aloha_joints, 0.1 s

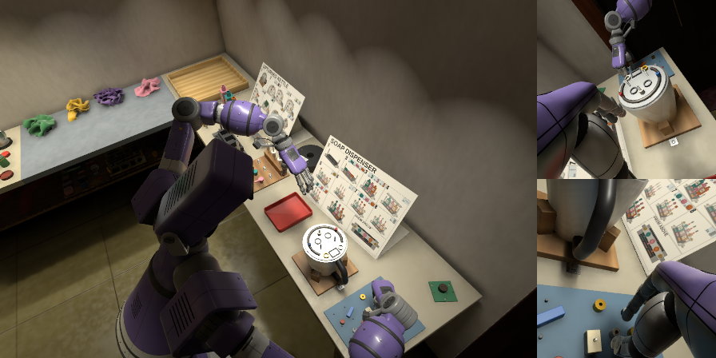R joints 64 56 -41 86 90 -63 -47, 523 -281 49, 0 0 -100, 52 85 0, 11, tips 15 28 124, 15 65 125, 7 43 74, -10 40 66. L joints -27 130 51 101 141 -52 -53, 486 149 264, 0 0 -100, -17 98 0, 96, tips 15 12 123, 21 -106 124, 4 -106 125, -13 -107 122. Torso joints 435. Base. Camera 111 -538 1151, 25 63 -74, 87 -48 -11
[-0.471, 2.271, 0.891, 1.755, 2.454, -0.903, -0.918, 1.00, 0.015, 0.012, 0.123, 0.021, -0.106, 0.124, 0.004, -0.106, 0.125, -0.013, -0.107, 0.122, 1.118, 0.977, -0.721, 1.494, 1.573, -1.106, -0.817, 0.11, 0.015, 0.028, 0.124, 0.015, 0.065, 0.125, 0.007, 0.043, 0.074, -0.010, 0.040, 0.066, 0.435, 0.000, 0.000, 0.000]

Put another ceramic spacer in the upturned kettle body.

[-0.471, 2.271, 0.890, 1.756, 2.454, -0.903, -0.918, 1.00, 0.015, 0.012, 0.123, 0.021, -0.106, 0.124, 0.004, -0.106, 0.125, -0.013, -0.107, 0.122, 1.118, 0.969, -0.720, 1.464, 1.586, -1.114, -0.874, 0.11, 0.015, 0.028, 0.124, 0.015, 0.066, 0.125, 0.006, 0.043, 0.074, -0.010, 0.041, 0.066, 0.435, 0.000, 0.000, 0.000]
